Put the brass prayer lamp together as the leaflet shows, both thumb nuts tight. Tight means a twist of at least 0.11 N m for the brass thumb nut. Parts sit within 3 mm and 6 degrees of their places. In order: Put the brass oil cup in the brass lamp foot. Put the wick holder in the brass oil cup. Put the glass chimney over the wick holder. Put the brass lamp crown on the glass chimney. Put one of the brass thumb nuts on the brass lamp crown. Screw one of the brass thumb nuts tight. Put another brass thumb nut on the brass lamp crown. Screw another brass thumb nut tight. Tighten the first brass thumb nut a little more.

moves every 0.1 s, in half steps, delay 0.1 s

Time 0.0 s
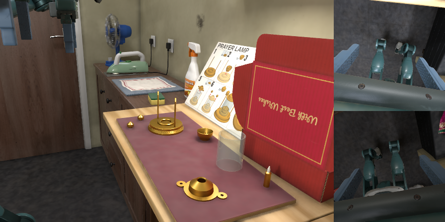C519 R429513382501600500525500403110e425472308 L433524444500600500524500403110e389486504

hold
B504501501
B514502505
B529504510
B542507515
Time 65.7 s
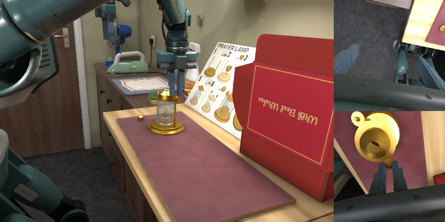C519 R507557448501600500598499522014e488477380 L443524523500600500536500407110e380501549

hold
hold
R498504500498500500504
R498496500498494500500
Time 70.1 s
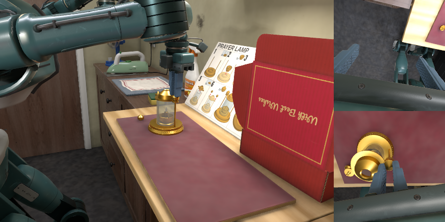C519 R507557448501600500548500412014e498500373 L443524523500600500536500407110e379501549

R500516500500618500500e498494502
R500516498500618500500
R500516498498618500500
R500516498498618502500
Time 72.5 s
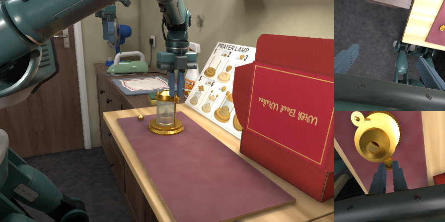C519 R507557448501600500598499522014e490479379 L443524523500600500536500407110e380501549

R498514500500506502500
hold
R498512500498500500527
R498496500
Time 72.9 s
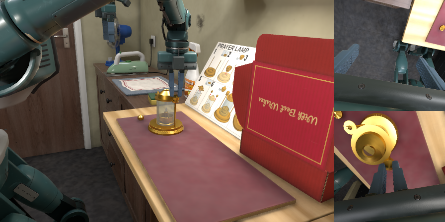C519 R507557448501600500600499510014e489479379 L443524523500600500536500407110e379501549

R498480500500494502500
R500474502502456502500
R502488500500414500500
R502500500500392500500
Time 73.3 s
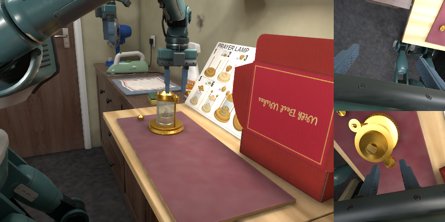C519 R507554448500600500598500522041e489478378 L443524523500600500536500407110e379501549

R500500500500392500500
R496490501500416500500
R495480505500442500500
R488474512500446502500
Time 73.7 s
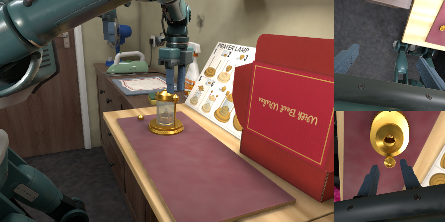C519 R507553448500600500559500581041e492482376 L443524523500600500536500407110e380501549

R479474521500434502500
R472480527500426500500
R468488529500424500500
R466494531502424500500
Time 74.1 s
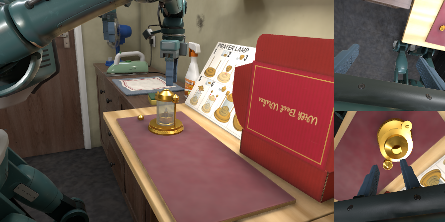C519 R503548452500600500517500599041e491483379 L443524523500600500536500407110e380501549

R466498531502424500500
R466502531500422500500e496506527
R466504531500422502500
R466508531500424502500
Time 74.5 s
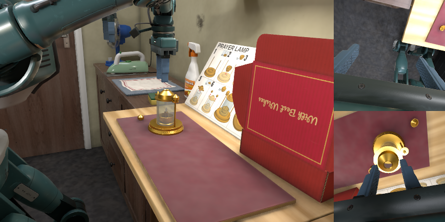C519 R496547458501600500462500592041e491485384 L443524523500600500536500407110e380501549

R468512529500424500500
R468514529500424500500
R468516529502424502500
R470522529502422502500
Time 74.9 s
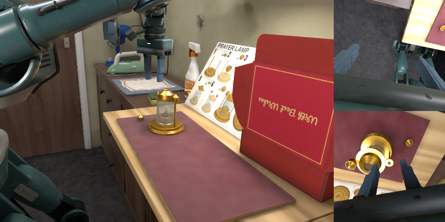C519 R489549465500600499419501558041e491488390 L443524523500600500536500407110e380501549

R472526527502422500500
R473528524500424500500
R473532522500424500500
R477534520500424500500
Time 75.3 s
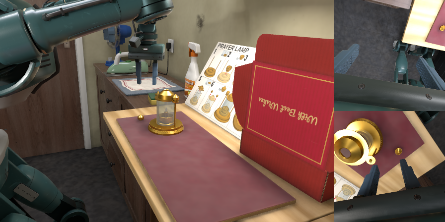C519 R483554470500600500400500506041e490493396 L443524523500600500536500407110e380501549

R480538517500424500500
R486540514502424502500
R489544510502424502500e500526514
R493550505500430500500
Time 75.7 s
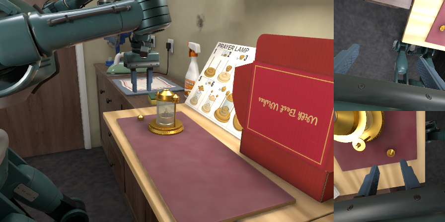C519 R479562474500600500412500452041e490500400 L443524523500600500536500407110e380501549

R496552503500440500500
R498554500500464500500
R500550500
R498530500
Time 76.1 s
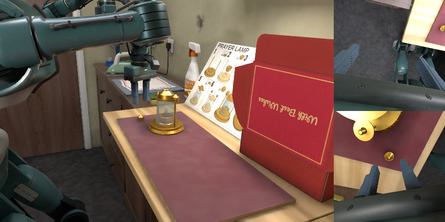C519 R478573475500600500439500421041e490506402 L443524523500600500536500407110e379501549

R500510500
hold
hold
R500520500
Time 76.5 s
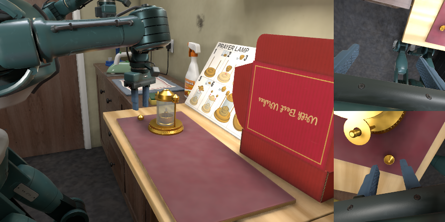C519 R478577475500600500439500421041e490508402 L443524523500600500536500407110e379501549

R498540500500500502500
R498548500
R500538502
R500524500
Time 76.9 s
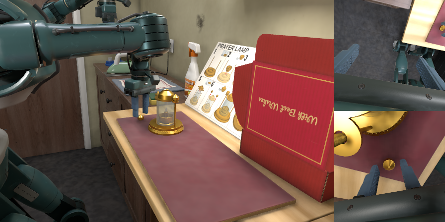C519 R478584475499600500439499421041e490511403 L443524523500600500536500407110e379501549

R500508500
hold
hold
R500500500500500500477
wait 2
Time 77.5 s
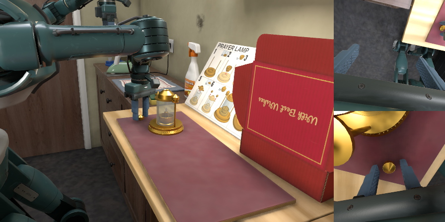C519 R478586475499600500439500421039e490513403 L443524523500600500536500407110e379501549

hold
hold
hold
R500486500500498500500
R502464500502494498500
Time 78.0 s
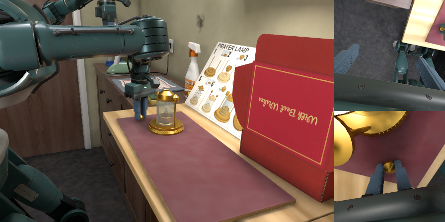C519 R478586475499600500439500421022e490513403 L443524523500600500536500407110e379501549

R506434499502488498500
R510410497500482500500
R517398491498476500500
R528394484500474500500
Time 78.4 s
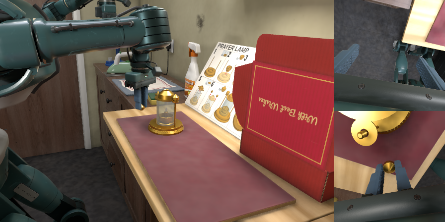C519 R479574475500600501446501416022e491507401 L443524523500600500536500407110e379501549

R541402476500474500500
R552412470500476500500
R554440472498480500500
R547476475498484500500
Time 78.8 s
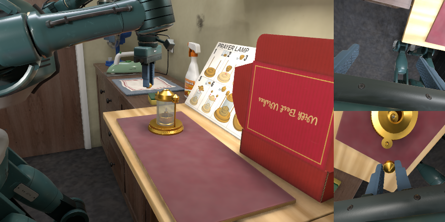C519 R486553470501600501463501407022e492497395 L443524523500600500536500407110e379501549

R530500483500490500500
R513504492
R504500497500498500500
R500500500
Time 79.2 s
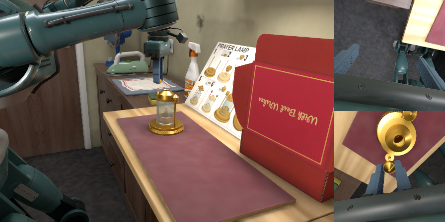C519 R493550466500600500470501405022e493497391 L443524523500600500536500407110e379501549

hold
R498508502
R498522502500502500500
R500532500
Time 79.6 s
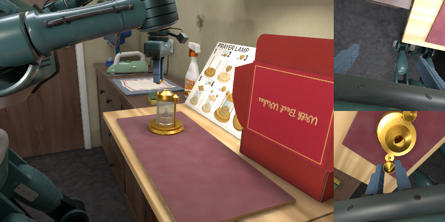C519 R493551466500600500471500404022e493497391 L443524523500600500536500407110e379501549

R500532500
R500526500
R500520500
R500514500500524500500
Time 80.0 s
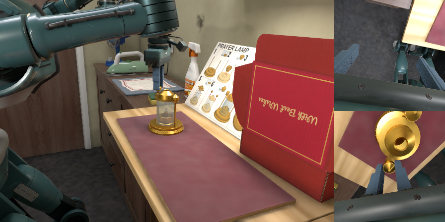C519 R493557466500600500470500405022e494500391 L443524523500600500536500407110e379501549

R500508500500568500500e498492500
R500504500500600500500e496484503
R500504500498612500500
R500504500498612500500
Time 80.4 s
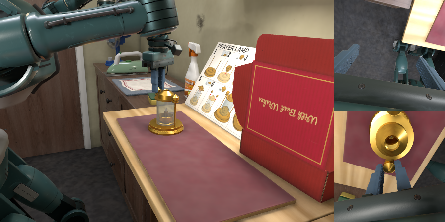C519 R493559466500600500434500425022e494499391 L443524523500600500536500407110e379501549

R500504500498612500500
R500504500500590498500
R500504500500546498500
R500502500500514500500
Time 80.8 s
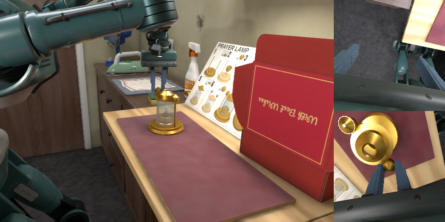C519 R493559466500600500401500490022e493497391 L443524523500600500536500407110e379501549

hold
hold
R500504500500500500510
R500504500500500500504
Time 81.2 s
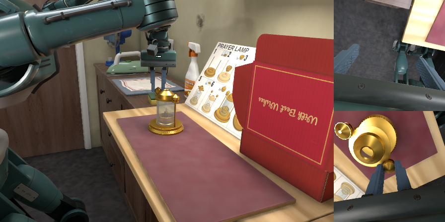C519 R493559466500600500400500496022e493497391 L443524523500600500536500407110e379501549

R500496500
R500480500
R500476500
hold
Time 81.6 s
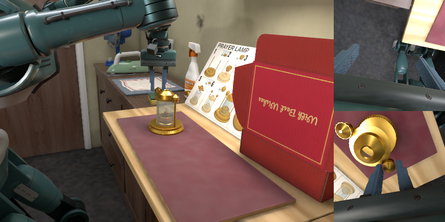C519 R493557466500600500400500496026e493496391 L443524523500600500536500407110e379501549

R502496500
hold
hold
R500500500500492500492
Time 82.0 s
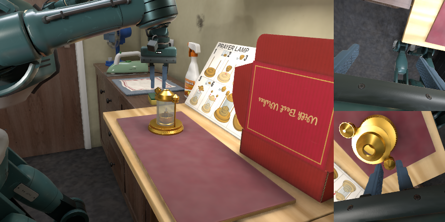C519 R493556466500600500400500496026e493495391 L443524523500600500536500407110e379501549

R500500500500478500500
R500500500500442500500
R500500500500406500500
R500502500500388502500
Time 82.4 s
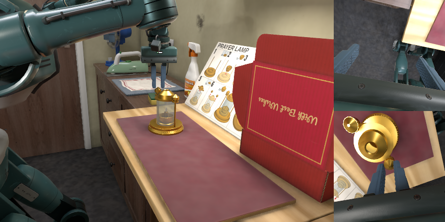C519 R493555466500600500403500476018e493496391 L443524523500600500536500407110e379501549

R500502500500386502500
R500500500500386500500e502508498
R500500500500384500500
R500500500500384500500
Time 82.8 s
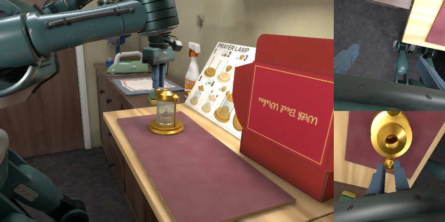C519 R493556466500600500451500413018e494499391 L443524523500600500536500407110e379501549

R498500500500386502500
R500500500500384502500
R500500500502384500500
R500500500500384500500
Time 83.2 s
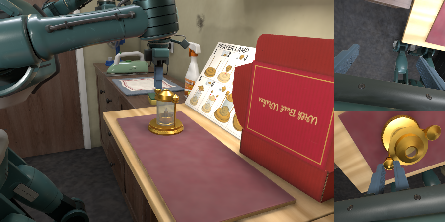C519 R493556466500600500531500405018e494502391 L443524523500600500536500407110e380501549

R500500500500384500500
R498504502500384502500e500504500
R498506500500392502500
R500504500500432500500
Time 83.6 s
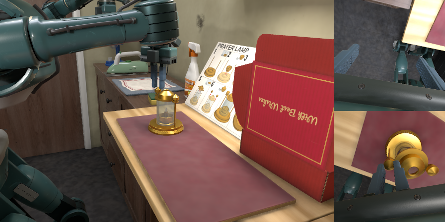C519 R493556466500600500592500460018e495504391 L443524523500600500536500407110e380501549

R500502500500474500500
hold
hold
R500508500500512500493
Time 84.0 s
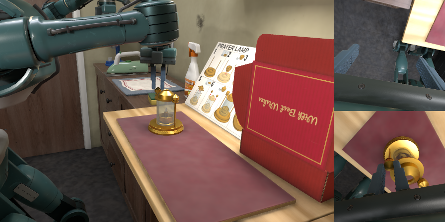C519 R493556467500600500600500490018e495504391 L443524523500600500536500407110e379501549

R500514500500528500500
R498514500500564500500
R498516500498596500500
R498516500498612500500
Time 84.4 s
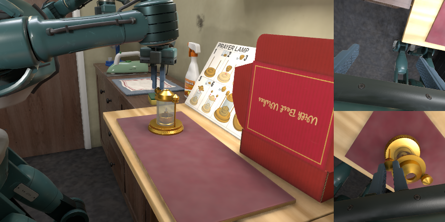C519 R493556467500600500595500468014e495504391 L443524523500600500536500407110e379501549

R498516500498616500500
R498516500498616500500
R498516500498616500500
R498516500500616500500e498490502
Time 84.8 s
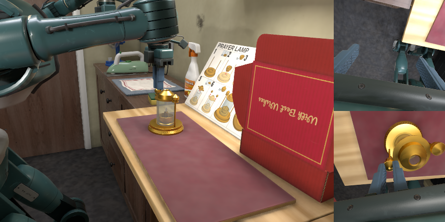C519 R493556466501600500541500409014e494502391 L443524523500600500536500407110e379501549

R498516500500618500500
R498516500500618500500
R498516500500616502500
R498516502500616502500
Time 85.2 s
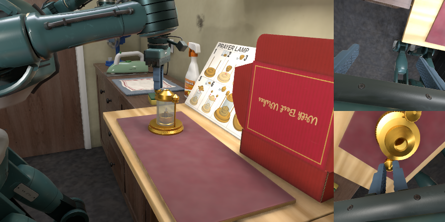C519 R493556466501600500460500408014e494500391 L443524523500600500536500407110e379501549

R498516502498616500500
R498516502498616500500
R498516502500618500500
R498516502500616500500e496488501
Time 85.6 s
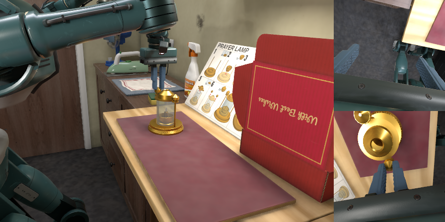C519 R493556466500600500405500468014e493498391 L443524523500600500536500407110e379501549

R498516502500616500500e494484503
R500516502500618500500
R500516502500618500500
R500514502498616500500
